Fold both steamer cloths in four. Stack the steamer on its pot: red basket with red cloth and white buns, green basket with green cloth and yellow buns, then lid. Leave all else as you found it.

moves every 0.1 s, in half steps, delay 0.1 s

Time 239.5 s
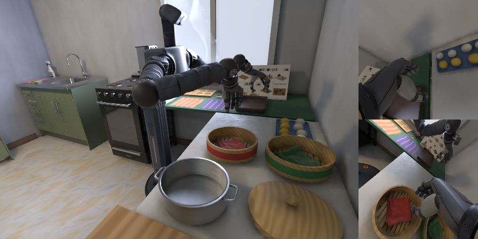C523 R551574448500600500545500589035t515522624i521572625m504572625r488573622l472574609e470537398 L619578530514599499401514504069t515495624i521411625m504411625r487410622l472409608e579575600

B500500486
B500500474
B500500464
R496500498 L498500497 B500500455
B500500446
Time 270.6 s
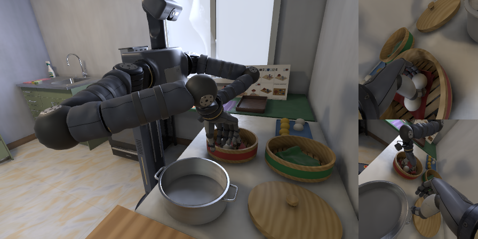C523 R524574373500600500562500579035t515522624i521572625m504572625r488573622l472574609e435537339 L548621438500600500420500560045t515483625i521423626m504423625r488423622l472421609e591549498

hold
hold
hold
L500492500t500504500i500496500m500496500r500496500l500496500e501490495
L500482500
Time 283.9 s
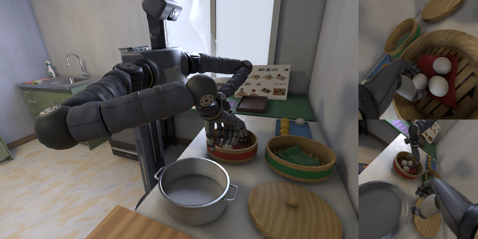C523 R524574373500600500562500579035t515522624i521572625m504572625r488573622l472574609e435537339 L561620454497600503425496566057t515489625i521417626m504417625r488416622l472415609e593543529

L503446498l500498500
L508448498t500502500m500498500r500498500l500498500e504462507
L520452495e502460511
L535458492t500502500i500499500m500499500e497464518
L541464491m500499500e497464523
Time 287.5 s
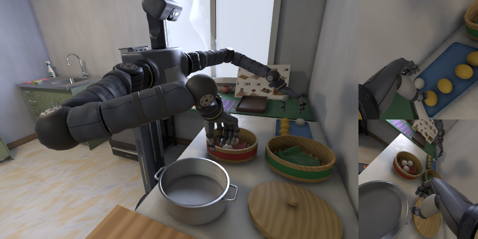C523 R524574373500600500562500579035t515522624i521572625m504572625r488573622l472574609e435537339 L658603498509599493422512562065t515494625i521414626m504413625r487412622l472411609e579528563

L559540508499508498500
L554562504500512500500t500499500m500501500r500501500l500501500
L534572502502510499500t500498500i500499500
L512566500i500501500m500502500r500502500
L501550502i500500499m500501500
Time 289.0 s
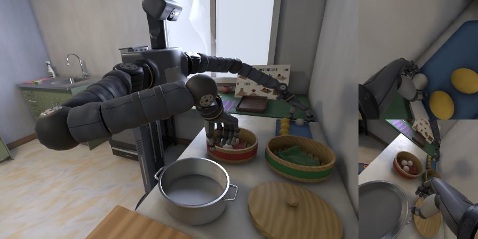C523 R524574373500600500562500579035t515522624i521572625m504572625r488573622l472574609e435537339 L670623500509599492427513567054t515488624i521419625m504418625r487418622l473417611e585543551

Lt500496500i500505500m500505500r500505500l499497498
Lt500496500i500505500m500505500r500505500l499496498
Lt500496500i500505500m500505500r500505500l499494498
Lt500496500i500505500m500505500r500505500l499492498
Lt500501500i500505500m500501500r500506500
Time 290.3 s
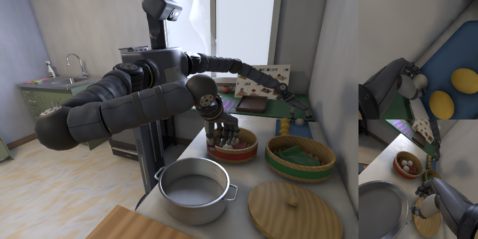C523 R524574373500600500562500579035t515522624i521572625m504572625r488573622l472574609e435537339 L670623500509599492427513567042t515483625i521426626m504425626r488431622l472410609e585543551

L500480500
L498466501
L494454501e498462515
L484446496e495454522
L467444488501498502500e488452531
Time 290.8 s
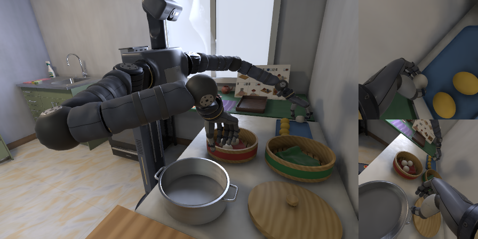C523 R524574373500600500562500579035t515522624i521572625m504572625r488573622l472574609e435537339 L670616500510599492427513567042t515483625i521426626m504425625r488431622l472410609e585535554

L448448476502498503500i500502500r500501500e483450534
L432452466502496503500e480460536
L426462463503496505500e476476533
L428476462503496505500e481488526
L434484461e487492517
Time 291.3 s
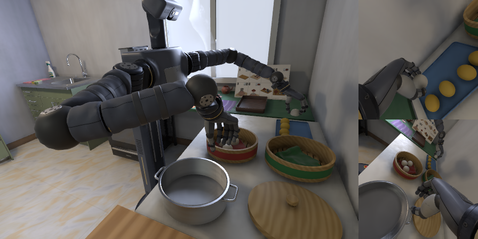C523 R524574373500600500562500579035t515522624i521572625m504572625r488573622l472574609e435537339 L654604493507600494425509565042t515482625i521427626m504425625r488432622l472410609e579527563

L434490458502498503500
L436492457
L437494454502498503500
L434496454
L435494451502500503500
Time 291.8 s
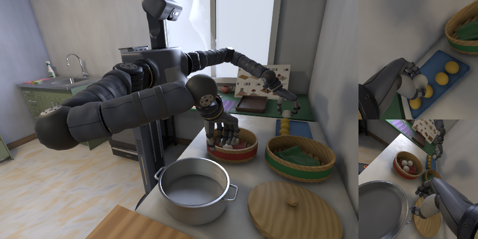C523 R524574373500600500562500579035t515522624i521572625m504572625r488573622l472574609e435537339 L636601481505600496423507564041t515482625i521427626m504425625r488432622l472410609e578527564

L435496451502500503500
L435496448502500503500e515496479
L434498449502498503500e520494471
L434496449502498503500e520494471
L432498450502500503500e521500466
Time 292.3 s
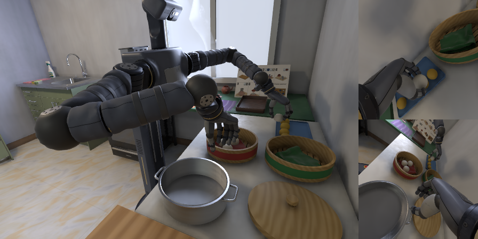C523 R524574373500600500562500579035t515522624i521572625m504572625r488573622l472574609e435537339 L619600468503600498423504563041t515482625i521427626m504425625r488432622l472410609e582526559

Re500498500 L433498452502500503500e523500460
L434496454502500503500e524498455
L432498455502500503500e525498452
L429502457502498503500e525502452
L429502457502498503500e525502445
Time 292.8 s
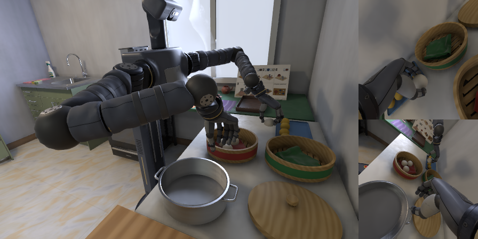C523 R524574373500600500562500579035t515522624i521572625m504572625r488573622l472574609e435537339 L601600456500600500422500563041t515482625i521427626m504425625r488432622l472410609e588526547

L426504459502500503500e523504434
L423504458505500504500
L422506461503498505500
L423510463502498503500
L429514468502500503500
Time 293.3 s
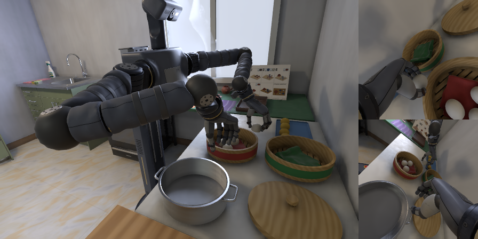C523 R524574373500600500562500579035t515522624i521572625m504572625r488573622l472574609e435537339 L580601445497600502421496562041t515482625i521427626m504425625r488432622l472410609e594528529

L436516476
L444528485e504520441
L448552492
L461564498
L479564501
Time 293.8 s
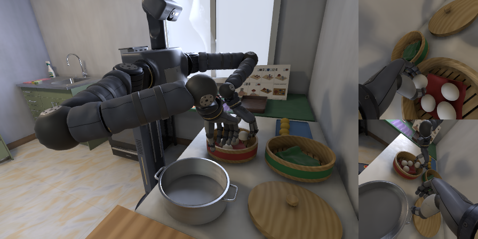C523 R524574373500600500562500579035t515522624i521572625m504572625r488573622l472574609e435537339 L565610440496600503422495562041t515482625i521427626m504426625r488432622l472410609e595537514

L494554501500498500500
L497542502e496522490
L498524501
L500510500
hold
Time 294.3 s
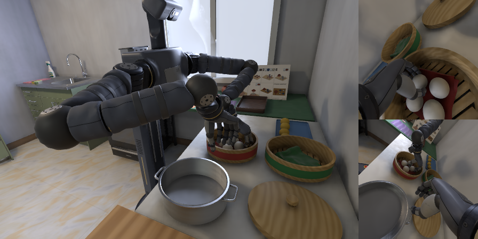C523 R524574373500600500562500579035t515522624i521572625m504572625r488573622l472574609e435537339 L563621441496600503421495561041t515482625i521427626m504426625r488432622l472410609e594543512

hold
hold
hold
hold
hold
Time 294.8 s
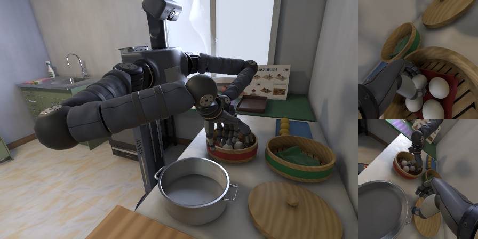C523 R524574373500600500562500579035t515522624i521572625m504572625r488573622l472574609e435537339 L563621441496600503421495561041t515482625i521427626m504426625r488432622l472410609e594543513

hold
hold
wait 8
Lt500497499m500502500
Lt500498499i500500499m501500500r500497500l500503501
Lt500501500i500497500m500498501r500493500l500505501
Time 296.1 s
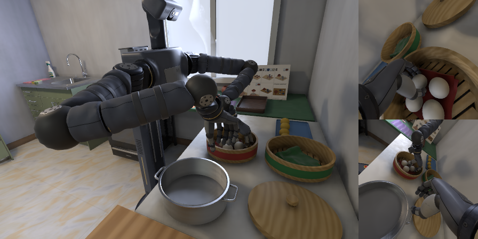C523 R524574373500600500562500579035t515522624i521572625m504572625r488573622l472574609e435537339 L563621441496600503421495561041t515482624i521427626m504426625r488432622l472410609e594543513

Lt500502500i500495500m500496500r500491500l500509500
hold
Lm500497500l500503499
Lt500505500i500495500m500494500r500494500l500496500
L502496499t500505500i500495500r500494500
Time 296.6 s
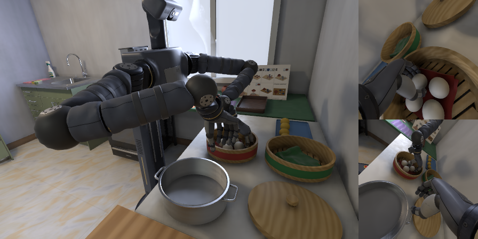C523 R524574373500600500562500579035t515522624i521572625m504572625r488573622l472574609e435537339 L563621441496600503421495561047t515484624i521422625m504422625r488422622l472419609e594543513

L502486499t500505500i500495500l500496500
L500466500m500498500
L503450501t500503500i500497500m500498500r500498500l500498500
L505446501t500502500
L512450500t500502500i500498500m500497500r500497500l500498500e506460513
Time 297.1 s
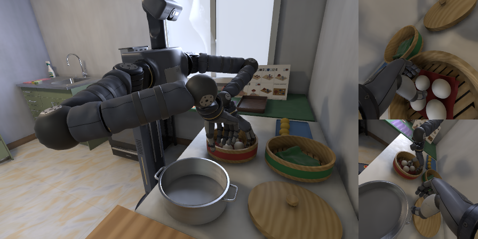C523 R524574373500600500562500579035t515522624i521572625m504572625r488573622l472574609e435537339 L564613440496600503421495561060t515490624i521416625m504416625r487416622l472413609e595538515

L524456502m500498500
L537462503t500502500i500498500m500498500r500498500l500498500
L543468504
L542474503t500502500m500499500r500499500
L534482502
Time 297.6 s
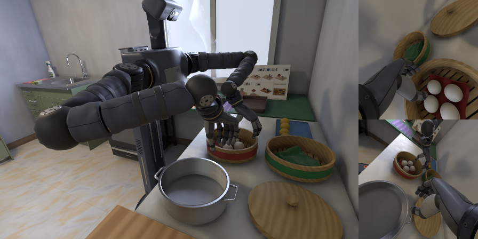C523 R524574373500600500562500579035t515522624i521572625m504572625r488573622l472574609e435537339 L572603441496600503421495561064t515493624i521413625m504413625r487413622l472410609e595529522

L523490503
L513496502
hold
hold
L514500508
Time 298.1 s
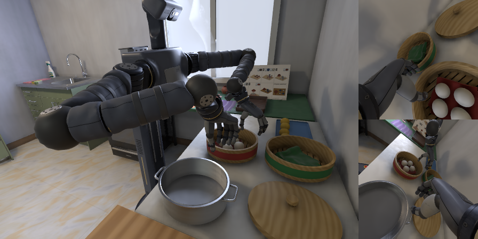C523 R524574373500600500562500579035t515522624i521572625m504572625r488573622l472574609e435537339 L576601441496600503421495561065t515494624i521413625m504413625r487413622l472411609e595528524

L528500516499500498500
L548500525e491490547
L562502532498500497500e488490557
L574502537498500497500e483496564
L580502538498500497500e481496561
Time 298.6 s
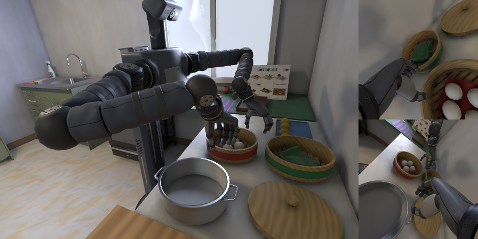C523 R524574373500600500562500579035t515522624i521572625m504572625r488573622l472574609e435537339 L587601447497600502421497561065t515494624i521413625m504413625r487413622l472411609e592527537

L579502536e481496554
L576504533498502497500e483500541
L573506528e487500532
L568506524e490498522
L564508520499500498500e494500513
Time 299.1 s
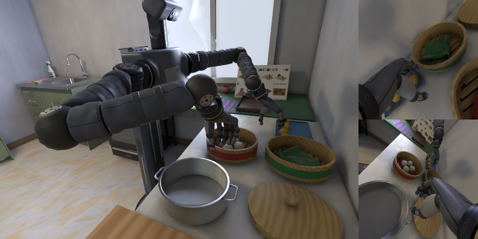C523 R524574373500600500562500579035t515522624i521572625m504572625r488573622l472574609e435537339 L608603455499600501422499562066t515494624i521413625m504413625r487413622l472411609e588526547

L562510516e496500509
L558514511499502498500e500502500
L556522508499506498500e503504493
L550544505499510498500
L543562502500512500500t500499500r500501500l501501500
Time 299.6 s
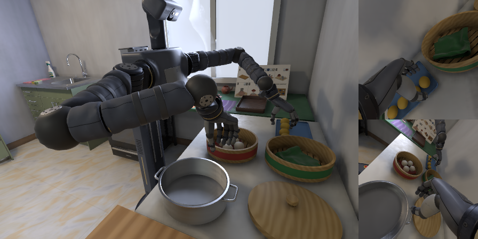C523 R524574373500600500562500579035t515522624i521572625m504572625r488573622l472574609e435537339 L624607459500600500424500564066t515494624i521413625m504413625r487413622l472411609e589527547

L526568500500508500500i500501500m500501500l500499500
L509560499i499500500m500501500l500501500
L498546501t500496500i500501500
L497530499t500499500i499500500
L500516500t500497500i500502500m500501500
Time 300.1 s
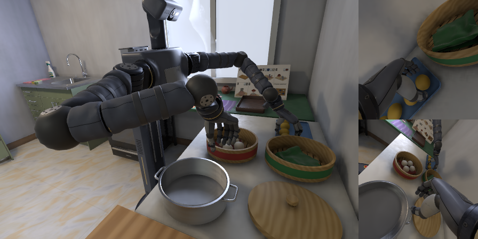C523 R524574373500600500562500579035t515522624i521572625m504572625r488573622l472574609e435537339 L628622459500600500427500568063t515491624i521414625m504414625r487414622l472412609e590534542

Lt500501500i500501500
hold
hold
Lt500496500i500504500m500504500r500504500l500504500
Lt500495500i500505500m500505500l500505500
Lt500495500m500505500r500505500l500504500
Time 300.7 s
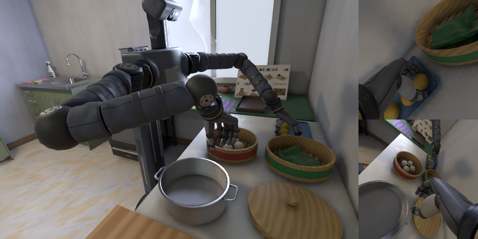C523 R524574373500600500562500579035t515522624i521572625m504572625r488573622l472574609e435537339 L628623459500600500427500568058t515490624i521417625m504417625r487416622l472415610e590534542

Lt500496500i500505500m500505500r500505500l500504500
Lt500496500i500505500m500505500r500505500l500504500
Lt500496500i500505500m500505500r500505500l500504500
Lt500496500i500505500m500505500r500506500l500504500
Lt500496500i500502500m500505500r500506500l500504500
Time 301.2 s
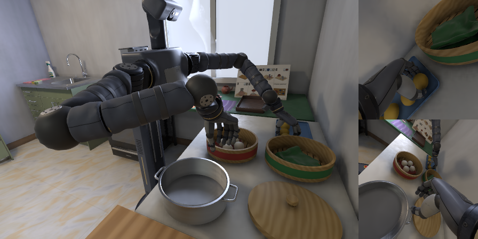C523 R524574373500600500562500579035t515522624i521572625m504572625r488573622l472574609e435537339 L628623459500600500427500568045t515484624i521424626m504424625r488423622l472421609e590534542

Lt499500500i500501500m501500500r500506500l500505500
Lt500497500i500502500m500499500l500505500
hold
Lt501496500m500502500r500502500l500503500
Li500503500
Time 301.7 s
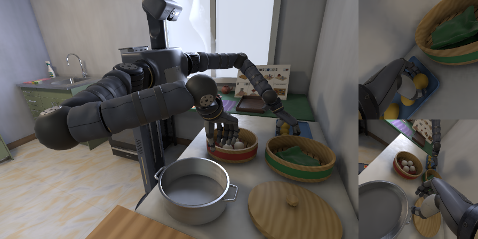C523 R524574373500600500562500579035t515522624i521572625m504572625r488573622l472574609e435537339 L628623459500600500427500568043t515483625i521425626m504426626r488431622l472429609e590534542

hold
Lt500496499i500503499
L500498500
L498488501
L498476501e498482508
L497458499e497474511
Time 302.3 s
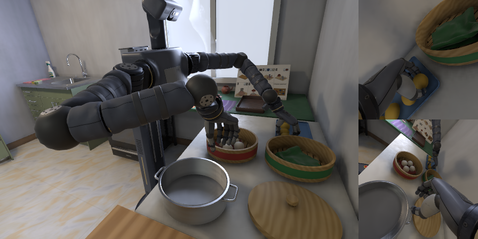C523 R524574373500600500562500579035t515522624i521572625m504572625r488573622l472574609e435537339 L628621459500600500427500568042t515483624i521426625m504426626r488431622l472429609e590533543

L496446498e497470511
L493432485500496500500
L488426470499492503500
L485438456499488503500
L482456448500488500500
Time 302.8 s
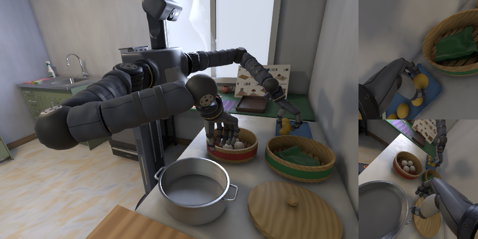C523 R524574373500600500562500579035t515522624i521572625m504572625r488573622l472574609e435537339 L626605453500600499423500564041t515482624i521426625m504426626r488431622l472429609e590526542

L477472436500488500500
L475480429500488500500e519490435
L472488423500490500500e518490426
R500500500 L469492423500490500500e515496421
L465502423500488500500e512506416
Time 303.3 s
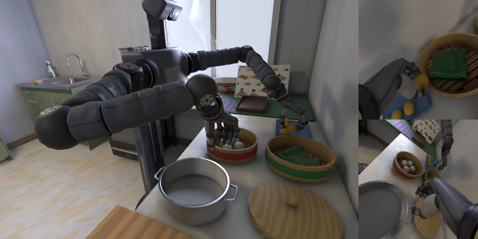C523 R524574373500600500562500579035t515522624i521572625m504572625r488573622l472574609e435537339 L619600435500600499417500556041t515482624i521426625m504426626r488431622l472429609e595524525

L465508423502488499500e507510416
L465516428500490500500e503514421
L469526437500492500500e499518426
L477544451
L482564467
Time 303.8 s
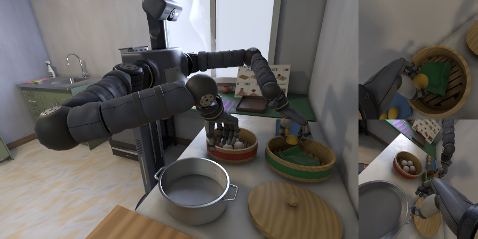C523 R524574373500600500562500579035t515522624i521572625m504572625r488573622l472574609e435537339 L611606417500600500413500549041t515482624i521426625m504426626r488431622l472429609e595529505

L489568481
L496560493t501498500
L498546501e496524490
L497532502e498512492
L498516501e499506498
